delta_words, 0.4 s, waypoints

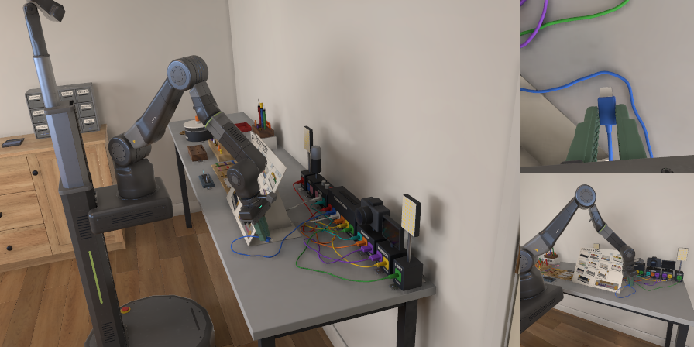R -38 750 1350, 24 97 1, -49 13 -86, 16. Base. Camera 1619, -3 37 93, 100 7 0

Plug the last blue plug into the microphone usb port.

R right 89 up 25 near 8 ccw 26 tipleft 6 close 16 B500500500
